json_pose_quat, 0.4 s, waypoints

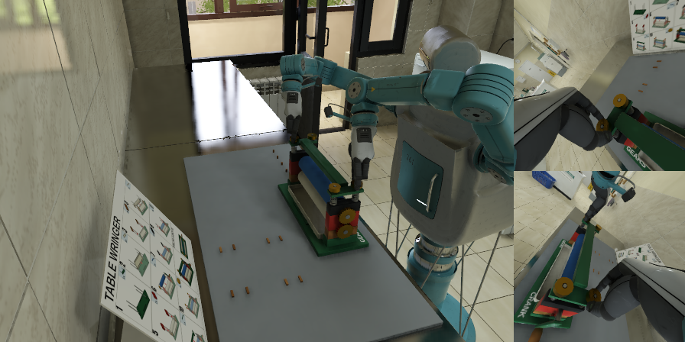R 512 -154 211, 1 1 -100, 38 92 1, 11, tips 15 30 124, 15 66 125, 7 45 63. L 453 146 212, 0 0 -100, -32 -95 0, 12, tips 15 -29 124, 16 -68 125, 7 -45 63. Base. Camera 889 865 713, -21 -84 -50, -97 25 -2
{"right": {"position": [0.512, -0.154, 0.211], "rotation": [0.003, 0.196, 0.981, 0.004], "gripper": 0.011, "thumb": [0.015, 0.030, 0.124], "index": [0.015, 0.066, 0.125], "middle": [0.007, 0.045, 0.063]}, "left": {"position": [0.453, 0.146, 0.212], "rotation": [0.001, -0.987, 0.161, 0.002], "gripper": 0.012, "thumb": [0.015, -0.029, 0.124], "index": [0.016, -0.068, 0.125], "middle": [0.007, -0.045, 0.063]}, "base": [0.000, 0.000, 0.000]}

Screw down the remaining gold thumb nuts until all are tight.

{"right": {"position": [0.512, -0.154, 0.212], "gripper": 0.000, "thumb": [0.018, 0.053, 0.115], "index": [0.019, 0.045, 0.117]}, "left": {"position": [0.451, 0.147, 0.211], "rotation": [0.000, -1.000, 0.000, 0.004], "gripper": 0.016, "thumb": [0.015, -0.027, 0.124], "index": [0.016, -0.070, 0.125], "middle": [0.007, -0.044, 0.067]}}
